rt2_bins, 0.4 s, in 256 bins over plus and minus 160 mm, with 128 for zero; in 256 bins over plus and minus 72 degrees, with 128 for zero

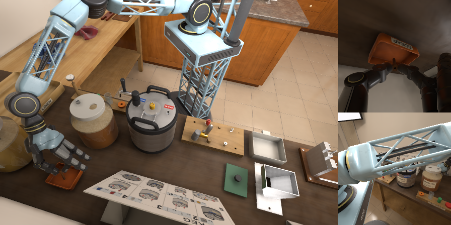R 889 390 66, 2 51 -86, -96 24 13, 9, tips 0 -17 176, 30 102 174, 0 16 178, -30 101 174. Base. Camera 665 782 763, -34 -51 -79, -88 47 7

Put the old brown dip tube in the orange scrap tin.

0 128 129 121 128 128 128 255 128 128 128 128 128 128 128 128 128 128 128 128 128 128 128
